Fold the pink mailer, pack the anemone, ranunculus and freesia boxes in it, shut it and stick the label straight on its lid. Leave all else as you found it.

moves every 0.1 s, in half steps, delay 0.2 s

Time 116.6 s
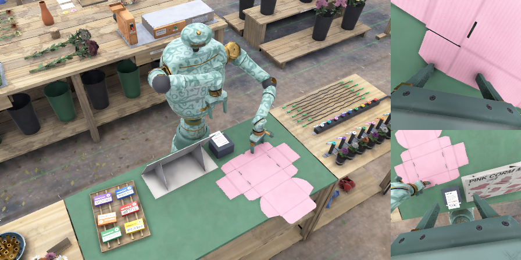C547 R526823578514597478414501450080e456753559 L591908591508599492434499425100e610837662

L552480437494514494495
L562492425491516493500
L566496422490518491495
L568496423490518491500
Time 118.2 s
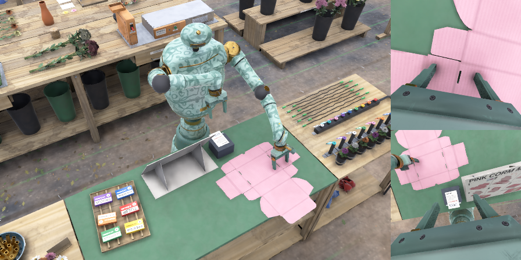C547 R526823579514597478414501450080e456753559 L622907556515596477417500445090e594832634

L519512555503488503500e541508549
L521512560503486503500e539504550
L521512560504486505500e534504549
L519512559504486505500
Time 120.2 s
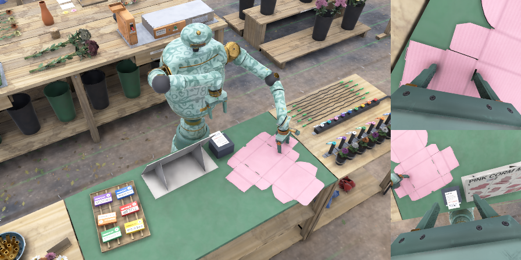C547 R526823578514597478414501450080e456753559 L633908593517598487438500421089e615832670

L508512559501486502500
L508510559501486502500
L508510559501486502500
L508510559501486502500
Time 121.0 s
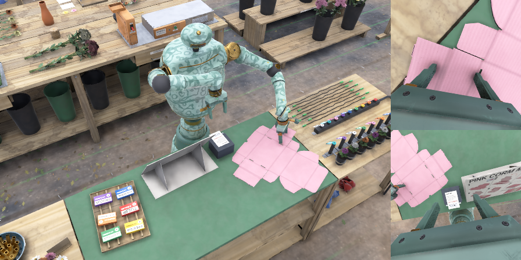C547 R526823578514597478414501450080e456753559 L636908614520598490454500411089e619827687

L502510535
hold
hold
hold
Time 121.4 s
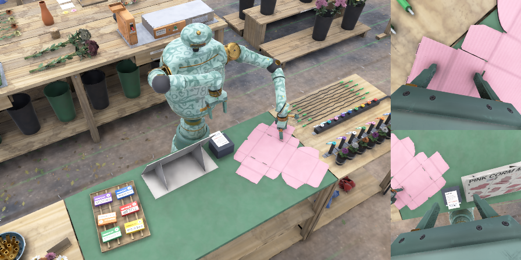C547 R526823578514597478414501450080e456753559 L637908621520598491459500409090e619825692

L496510499
L494510494
L489510487501498502500
L487508481
L488490485
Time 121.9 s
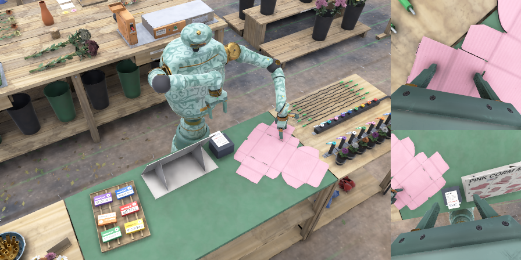C547 R526823579514597478414501449080e456753559 L637908620520598491460500408090e619826691

L493470492
L494448494500506500500
L490436489499512498500
L481422477497520497500e513466502
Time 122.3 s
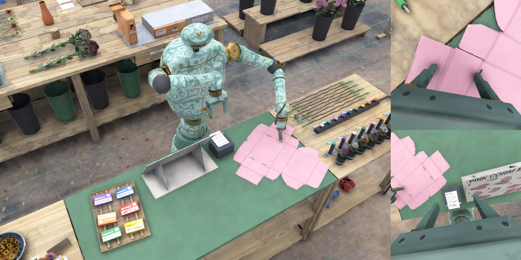C547 R526823578513597478414501450080e456753559 L635904617519598492460500408090e620824690

L473412467497528497495
L471406461497532497500
L471406461496530495495
L470406464496530495500
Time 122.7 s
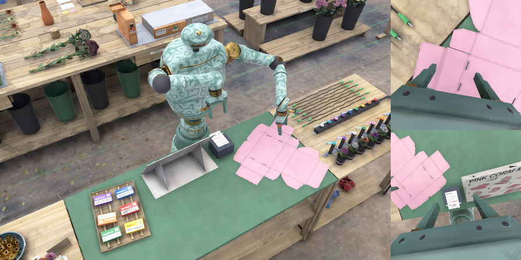C547 R526823578513597478414501450080e456753559 L631887612520597486445499416085e622818690

L470406464497532497500
L471406461497532497500
L472410463497530497500
L477428472497524497500
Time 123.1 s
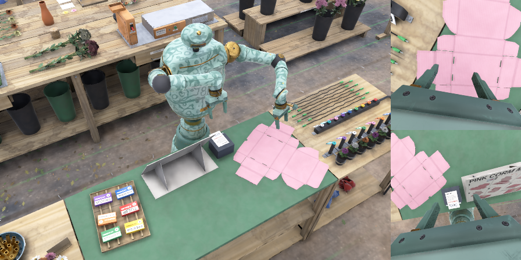C547 R526823578513597478414501450080e456753559 L625867604519596479427499431080e624813687

L483448481497516497500
L492472488499508498500
hold
hold
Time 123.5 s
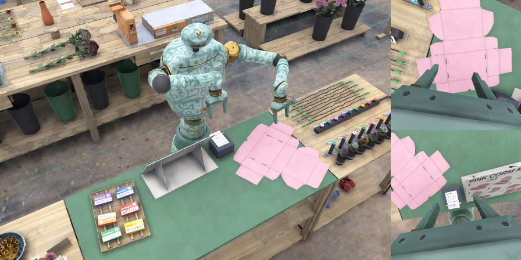C547 R526823578513597478414501450080e456753559 L621853599518595474418500443080e625809683

L498500501
hold
B500501508
B499503521
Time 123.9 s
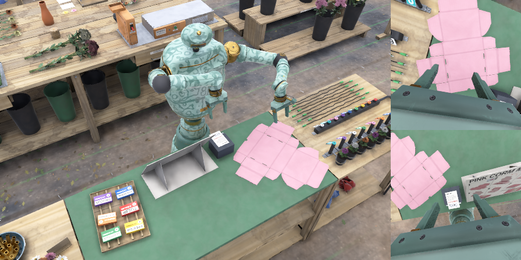C547 R526823578514597478414501450080e456753559 L620853598518595475418500443080e625809683

B499505536
B498506549
B498508561
B497509568
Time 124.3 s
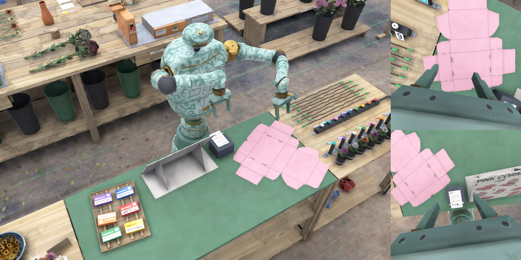C547 R536823583516597479419501442080e467753558 L628853612520595477423500436080e624809697

B497509574
R499500503498500501500 B497509575
B497510573
B497509567
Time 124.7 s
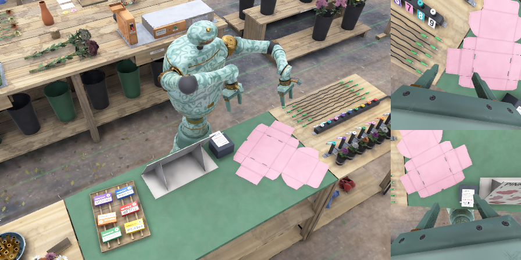C547 R554823598519597483433500426080e493753559 L638853646524595481439500421080e617809728

R500498500 B498508559
B498506549
B499504535
B499502520
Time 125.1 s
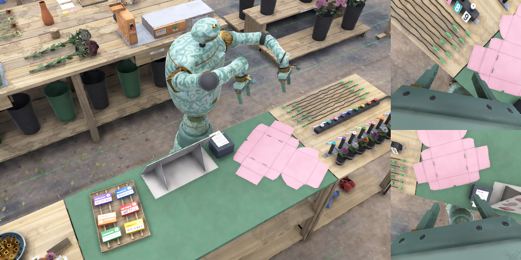C547 R568823614522597486447500415080e514752564 L642853675527595486453500412080e606809752

hold
hold
hold
hold
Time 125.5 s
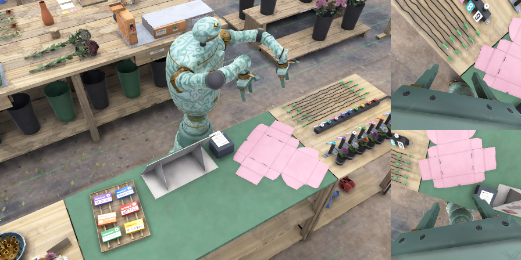C547 R570823616523597487450500413080e518752565 L641853681528595487456500410080e603810756

hold
R500502500 L500502500
R500514500e505518496 L500514500e502514499
R500532500e508536493 L500532500e504530501
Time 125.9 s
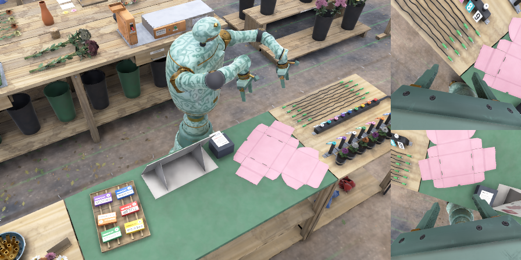C547 R570823616523597487450500413080e518753565 L642853681528595487456500410080e603810756

R502548499e512550492 L500550500e507544502
R502556499e514554491 L500556500e507548502
R498554501e514552491 L500552500e507548502
R498548501e512550492 L498548501e507548502
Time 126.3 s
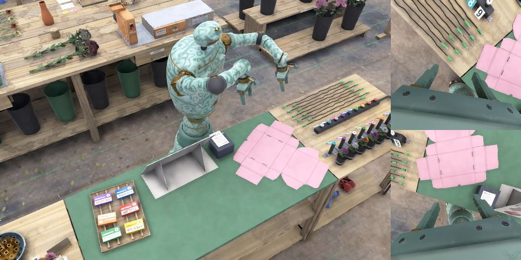C547 R570833616523597487450500413080e521762564 L642863681528595487456500410080e604818756

R500544500e512548492 L498544501e507546502
R498542501e512548492 L498542501e507544502
R498532501e508542493 L500532500e509540501
R496516501e502526495 Le507526502
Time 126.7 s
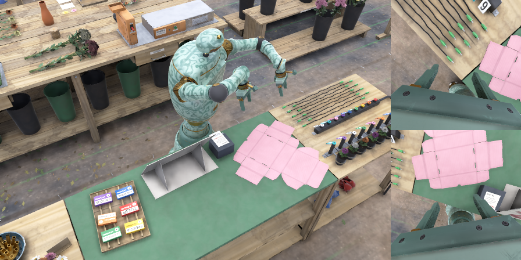C547 R570843616523597487450500413080e523773562 L642873681528595487456500410080e606828757

L498502501
hold
hold
hold
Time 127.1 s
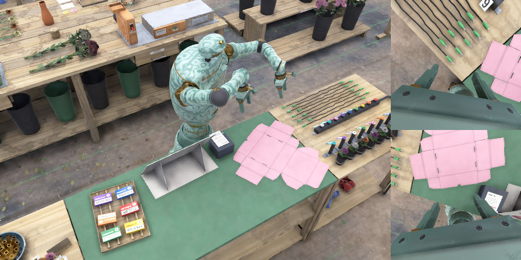C547 R570845617523596487450500413080e524776561 L642874681528595487456500410080e607831757

R502504495 L501502497
R508512480 L500504483500502500500
R518524460499502498500 L501508461
R527538439501502496500 L506514440497504499500
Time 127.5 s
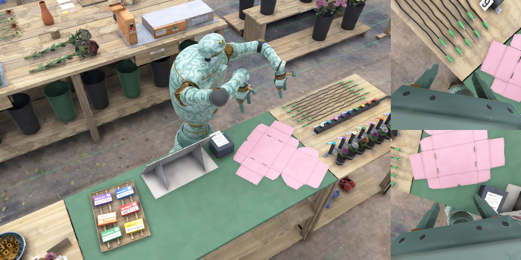C547 R570846615523597487450500413080e523777560 L642875679528595487456500410080e607831756

R533546427 L509518425497504499500
R535550420499502496500 L507520419497506499500
R537550419499502496500 L507520419497506499500
R537548419498502494500 L507520419496506499500
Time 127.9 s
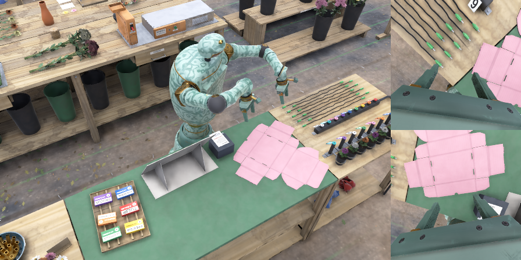C547 R577855600525596486449501414080e520784553 L643879665528595485453499412080e612836743

R535548420 L509520418495504498500
R537550419501502496500 L509520416497506497500
R537550419500502494500 L509520416497506499500
R537548419 L509520418496506499500
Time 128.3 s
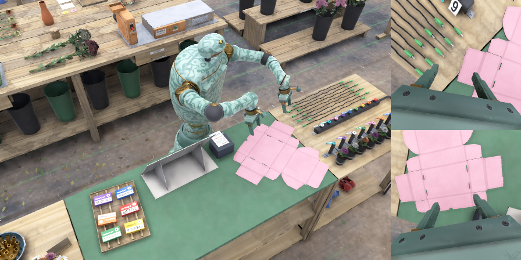C547 R585866583527595486448502415080e517792547 L645883647528594482450498414080e615840728

R537548419498502494500 L509518418495506498500
R538550421 L509518416497506497500
R538550421500502494500 L509518416497504497500
R537548419 L509520418495504498500
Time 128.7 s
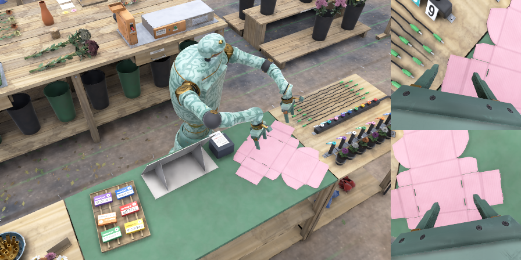C547 R593877566529594485447503415080e515800544 L647887630527594479446496416080e615843712

R537548419498502494500 L509520418495506498500
R538546423498502494500 L508518421496506499500
R537546425 L507516425497506499500
R529536439499502496500 L507512442497504497500
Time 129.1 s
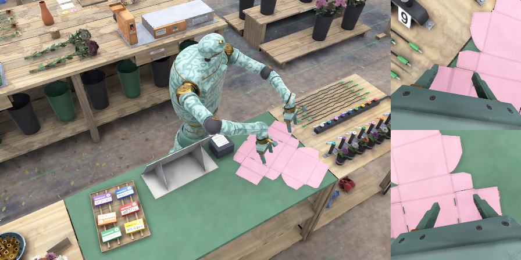C547 R601887549532593484446505416080e517809543 L649892613527593476443495418080e611845695

R521524458499502496500 L505508460
R514510478 L503502480
L502500493
R500498500499500498500
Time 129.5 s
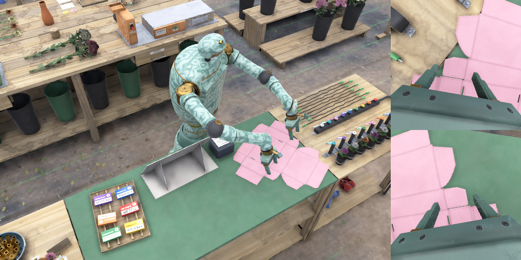C547 R606893539533593484445505417080e520815544 L650894603527593474441495419080e607844685

hold
hold
hold
hold
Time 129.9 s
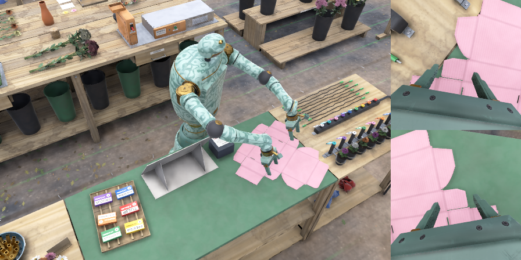C547 R606893539534593484445505417080e520815544 L650894603527593474441494419080e607844684

R501498502
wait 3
Re503490503
Re509476507
Re515466512
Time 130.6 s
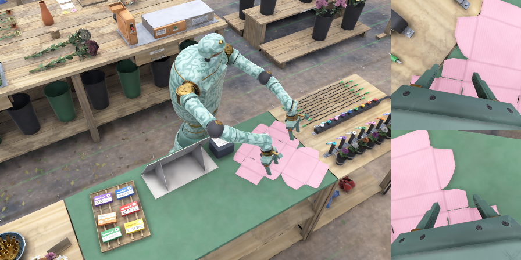C547 R606893539534593483445505417080e520814545 L650894603527593474441494419080e607844685

Re518462515
Re517460517
Re516470516
R498496501
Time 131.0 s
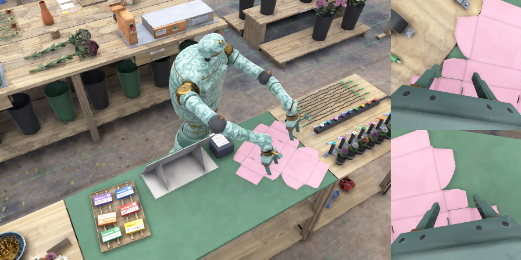C547 R606893539534593484445505417080e524807548 L650894603527593474441494419080e607844685

hold
hold
hold
R501520502 L500518500
R501540504e504534499 L501538502
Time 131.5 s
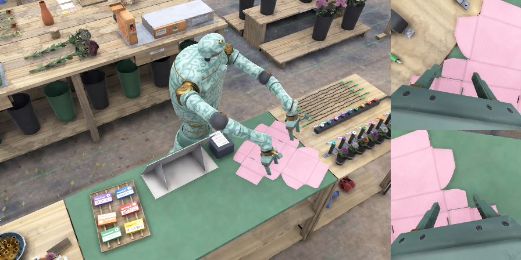C547 R606893539534593484445505417080e525805548 L650894603527593474441494419080e607843684

R501552504e503548497 L501548502
R501548502e499548496 L501546502
R499536503e499542496 L499536503
R499526503 L498526501
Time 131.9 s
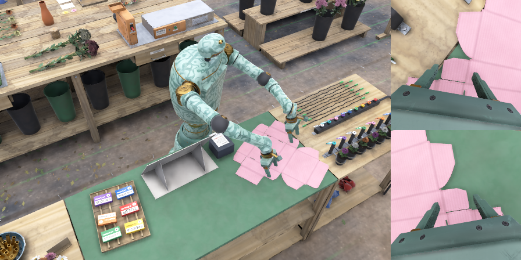C547 R606902540534593484445505417080e526814548 L651902603527593474441495419080e605847683

R499522503 L498522501
R501520504 L497520499
R502512506e498516501 L494512496
R507504508e498512501 L490512489
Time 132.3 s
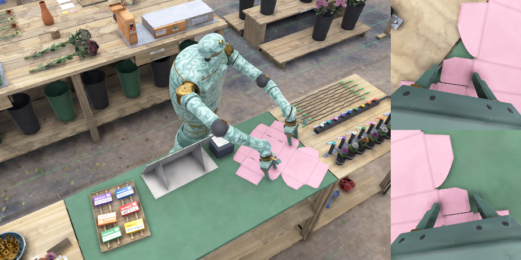C547 R606907540534593484445505417080e526818548 L651907603528593474441495419080e604848682

R510504511502500499500e503506503 L486510484
R512504515 L484510480
L485510482
hold
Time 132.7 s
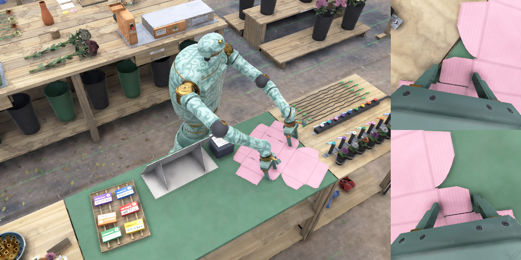C547 R607908541534593483445505417081e527820549 L650907602529592475442497419082e603848680

hold
hold
L493498492496502506500
L493484492494502506500
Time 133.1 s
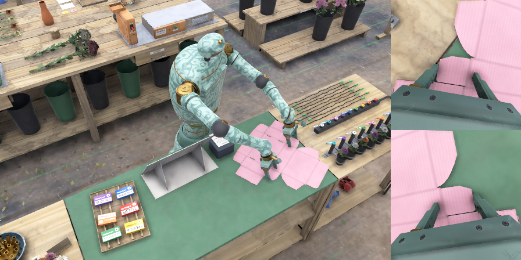C547 R607908542534593482445504417081e527820549 L649907601529593476442497419082e603848680

L489464487490504508500
L485446482486506509500
L476438468486506509500
R504502505 L467438454484506510480
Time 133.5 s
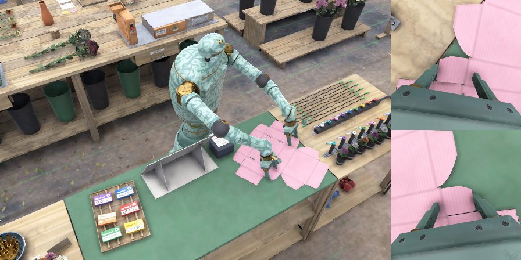C547 R607908542533593482444504417081e527819549 L648901601525592471440492420082e605847682

L455448439483508512500
L445476428482510515483
L449520433486506514500
L460558448491504510500
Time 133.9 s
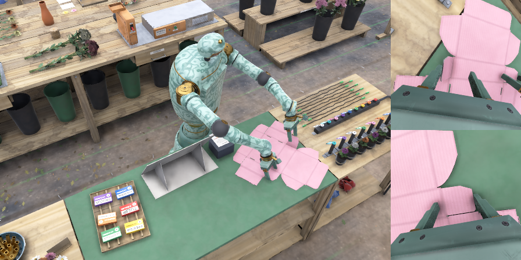C547 R607908541533593482444504417082e527820549 L642888591519590462437482425048e604843679

L481584477499500504500
L497578492504496499500
L501556502505496496500
L502542506505496496500
